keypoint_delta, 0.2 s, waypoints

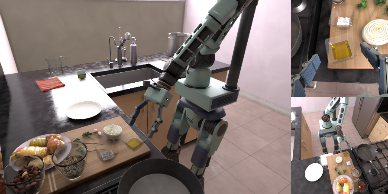R -15 458 633, -48 75 -45, -69 0 72, 101. Camera 562, 0 45 89, 100 -1 0

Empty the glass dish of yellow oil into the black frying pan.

R490522494502498499499498496
